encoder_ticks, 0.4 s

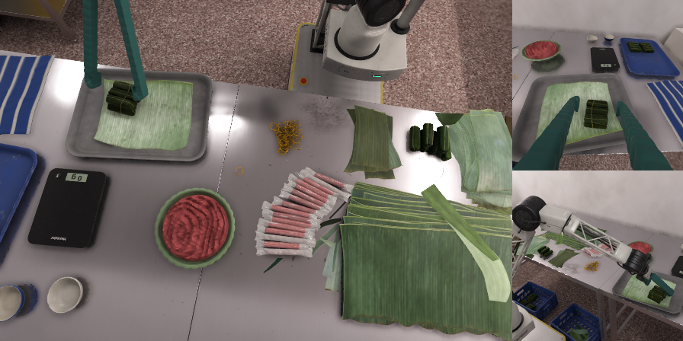R joints 67 29 92 44 48 93, 633 -813 82, 60 -8 -80, -12 -99 0, 125. Torso joints 165. Camera 1057 -339 789, -31 -2 -95, -15 99 2
2812,2377,3093,2551,2595,3102,125,165

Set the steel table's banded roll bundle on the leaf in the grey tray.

2836,2338,3062,2513,2663,3144,125,165
